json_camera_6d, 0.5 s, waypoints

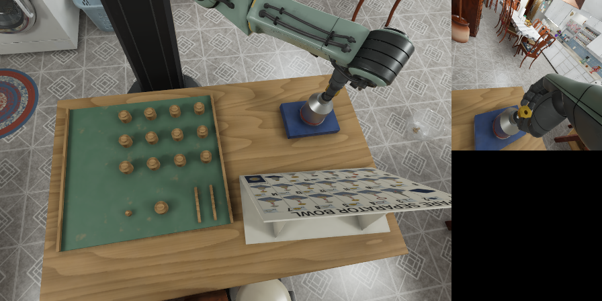R 285 -166 636, -6 35 94, 60 -74 31, 27, tips 20 33 148, 31 77 150, 9 80 150, -13 51 67. Base. Camera 707, 6 -35 -94
{"arm": {"position": [0.285, -0.166, 0.636], "rotation": [-0.798, -0.580, 0.163, 0.599, -0.737, 0.314], "gripper": 0.027, "thumb": [0.020, 0.033, 0.148], "index": [0.031, 0.077, 0.150], "middle": [0.009, 0.080, 0.150], "ring": [-0.013, 0.051, 0.067]}, "base": [0.000, 0.000, 0.000]}

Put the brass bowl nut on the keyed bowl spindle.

{"arm": {"position": [0.283, -0.162, 0.646], "rotation": [-0.798, -0.580, 0.163, 0.599, -0.736, 0.314], "gripper": 0.012, "thumb": [0.020, 0.047, 0.145], "index": [0.030, 0.072, 0.148], "middle": [0.008, 0.071, 0.147], "ring": [-0.013, 0.051, 0.067]}, "base": [0.000, 0.000, 0.000]}
